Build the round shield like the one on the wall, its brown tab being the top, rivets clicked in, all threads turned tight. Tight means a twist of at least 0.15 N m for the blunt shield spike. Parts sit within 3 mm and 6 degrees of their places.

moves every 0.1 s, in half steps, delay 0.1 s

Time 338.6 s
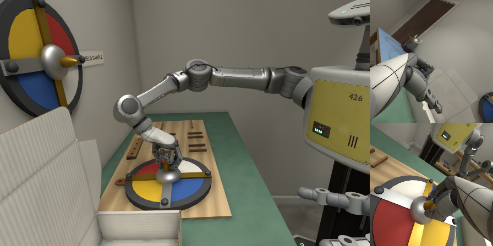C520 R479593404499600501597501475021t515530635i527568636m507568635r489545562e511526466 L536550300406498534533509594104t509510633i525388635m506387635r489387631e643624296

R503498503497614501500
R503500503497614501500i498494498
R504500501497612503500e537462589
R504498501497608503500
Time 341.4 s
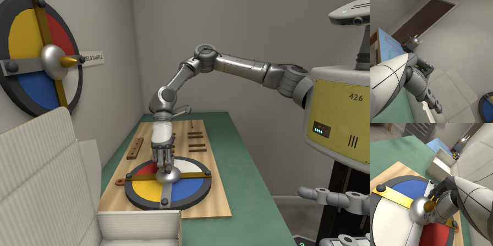C520 R479593404499600500495500400041t514522634i526580636m507579635r489543571e521513497 L536550300406498534533509594104t509510633i525388635m506387635r489387631e643624296

R503498499500388500500
R504498499500386500500e463536400
R504498499501386498500
R504498499503386499500
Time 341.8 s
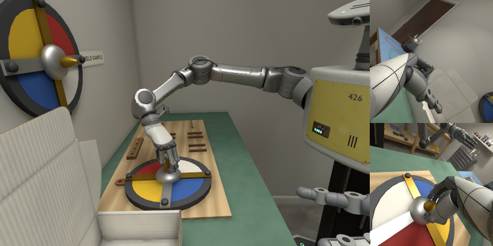C520 R479593405499600500565500424041t514522634i526580636m507579635r489543571e514523484 L536550300406498533533509594104t509510633i525388635m506387635r489387631e643624296

R503498499502388501500
R502496501502388501500
R502496501504386501500
R504496501504386501500
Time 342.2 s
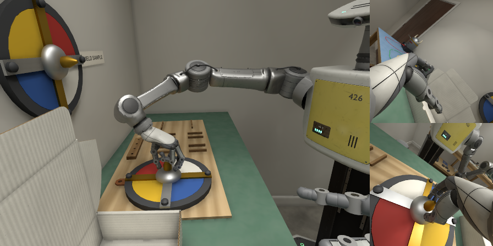C520 R479593404500600498600500494041t514522634i526580636m507579635r489543571e510527462 L536550300406498533533509594104t509510633i525388635m506387635r489387631e643624296

R504496501504386501500e509468425
R501496503504386501500
R499496502503386503500
R499498504503386503500
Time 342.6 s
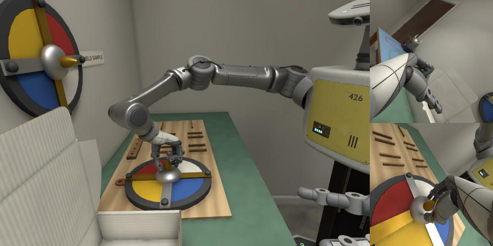C520 R479593404501600499573500568041t514522634i526580636m507579635r489543571e512521448 L536550300406498533533509594104t509510633i525388635m506387635r489387631e643624296

R499498504501386503500
R501496504502386501500e513444511
R501496503502386501500
R501496503501386503500
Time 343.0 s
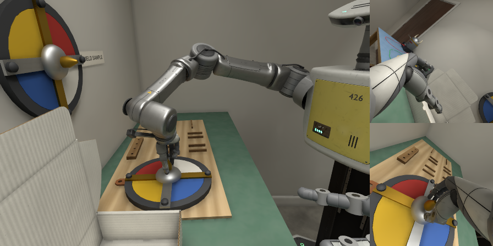C520 R479593404501600500501500600041t514522634i526580636m507579635r489543571e514510448 L536550300406498534533509594104t509510633i525388635m506387635r489387631e643624296

R499498502499388502500
R499498502500388500500e514460564
R499498502500388500500
R501496503498388499500
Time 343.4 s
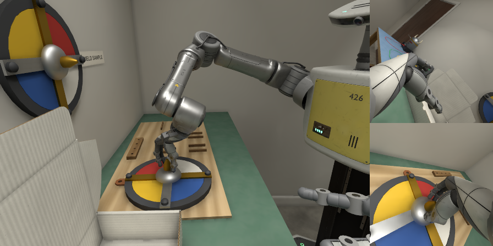C520 R479593404500600501428500569041t514522634i526580636m507579635r489543571e517500459 L536550300406498534533509594104t509510633i525388635m506387635r489387631e643624296

R501496503498388499500
R503498503498388499500e519500602
R503500503498390499500
R503500503499394497500
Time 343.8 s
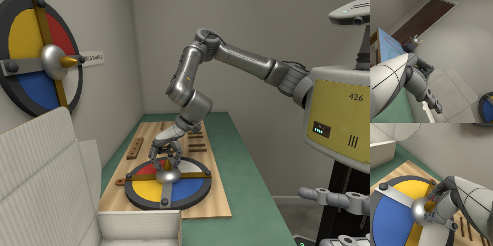C520 R479593404500600501400500496041t514522634i526580636m507579635r489543571e520497478 L536550300406498534533509594104t509510633i525388635m506387635r489387631e643624296

R499498502498410499500
R497498501496432499500t500502500i500497500m500498500
R497496501496462499500t501505500i500493500m500495500
Rt501508500i500491500m500492500
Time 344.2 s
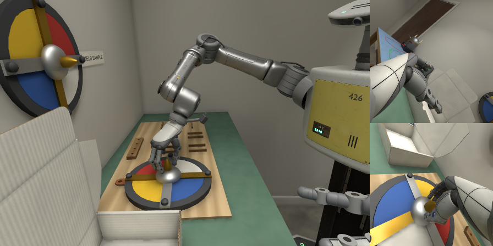C520 R479593404500600502423501436040t514522634i526579636m507579635r489543571e523502492 L536550300406498534533509594104t509510633i525388635m506387635r489387631e643624296

Rt502510500i500490500m500490500
Rt502511500
Rt500498500i500494500m500495500
Rt500502499i499496499m500499499
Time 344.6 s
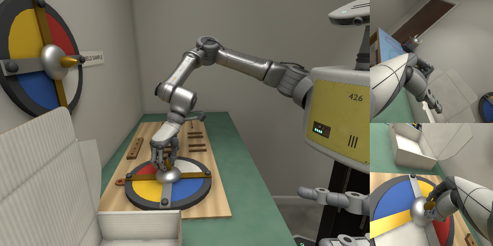C520 R479593404500600501427501432023t515529635i526569636m507569636r489543571e523503494 L536550300406498534533509594104t509510633i525388635m506387635r489387631e643624296

Rt501507498i499495498m500497498r500501498
Rt501510497r500500497
Rt501507499i500497499m500499500r500500497
Rr500500497
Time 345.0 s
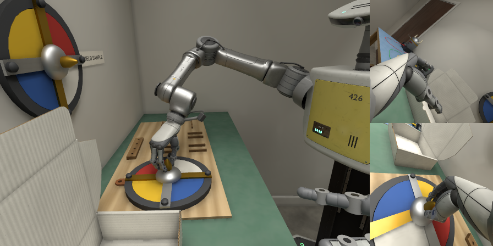C520 R479593404500600501427501432022t515529634i526568636m507568635r489544570e523503494 L536550300406498534533509594104t509510633i525388635m506387635r489387631e643624296

Rr500500497
Ri499496499m500498499r500501497
R502500501499502502500
R502500501500522500500e498482480
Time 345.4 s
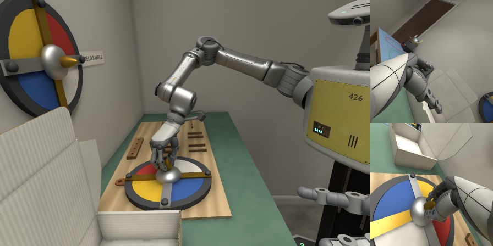C520 R479593404500600501427501432022t515529635i526568636m507568635r489544566e523503494 L536550300406498534533509594104t509510633i525388635m506387635r489387631e643624296

R504500501500546500500
R502500501500580500500e486488450
R502498501500606500500t501507498r500501499
R502498501501620503500t501507498i499495498m500497499r500501498
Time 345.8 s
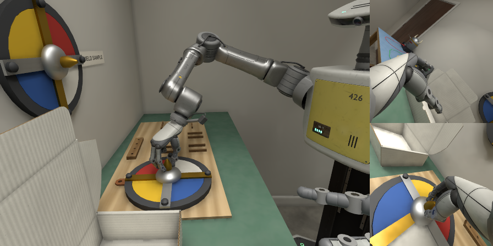C520 R479593404501600500410501457022t515530634i526568636m507568635r489544565e523500489 L536550300406498533533509594104t509510633i525388635m506387635r489387631e643624296

R503498499503622503500t501508498
R503498499503624503500t501508498r500500498
R502498501502624501500t501508498i499495499e481518390
R504498501502622501500t501508498e486522394
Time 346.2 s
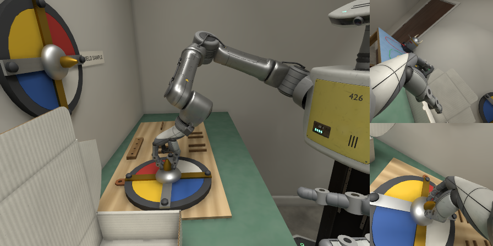C520 R479593405500600499409500541022t515529634i526568635m507568635r489545563e518500469 L536550300406498533533509594104t509510633i525388635m506387635r489387631e643624296

R504498501502622501500
R504498501502624501500
R504498501500624500500e487556440
R504498501500622500500
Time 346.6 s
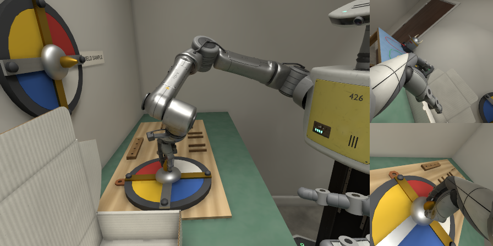C520 R479593405499600500473500596022t515530634i526568636m507568635r489545562e515507452 L536550300406498533533509594104t509510633i525388635m506387635r489387631e643624296

R504498501500622500500e490556469
R504498501498622499500
R502498501498624499500
R501498503498624499500
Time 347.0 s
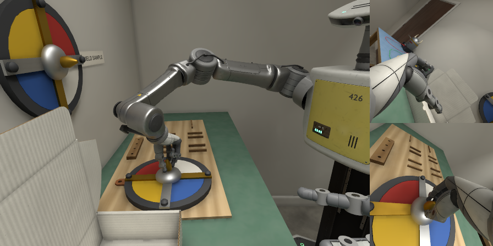C520 R479593404499600500556500583022t515530634i526568636m507568635r489545562e513517446 L536550300406498533533509594104t509510633i525388635m506387635r489387631e643624296

R502500505498622499500
R502498505498622499500e492528571
R502498505497622501500
R501500503497622501500
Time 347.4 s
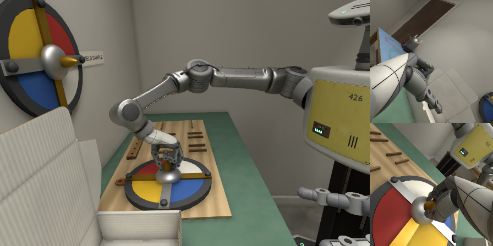C520 R479593404499600501599500510022t515530634i526568636m507568635r489545562e511525457 L536550300406498534533509594104t509510633i525388635m506387635r489387631e643624296

R501498503497624501500
R501498503496624501500e523480621
R501498503496622501500
R501498503497622501500
